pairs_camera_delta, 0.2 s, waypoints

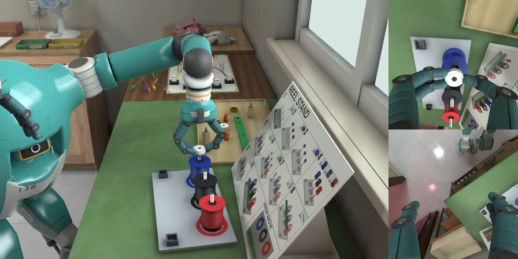R -348 31 710, 2 89 46, 54 -39 74, 126, tips 0 -75 146, 12 74 147, -12 74 147. L 12 57 1036, 1 90 43, 99 -7 13, 23, tips 0 24 130, 12 -16 130, -12 -17 131. Base. Camera 628, -2 -89 -46

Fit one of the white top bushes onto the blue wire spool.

L: position x=+0 y=+16 z=+8 rotation rx=+0.0 ry=+0.0 rz=-0.1 grip=-15 thumb thumb_x=+0 thumb_y=-4 thumb_z=-2 index index_x=+0 index_y=+4 index_z=-2 middle middle_x=+0 middle_y=+5 middle_z=-3 | base forward=-1 left=+0 turn_left=+0.0
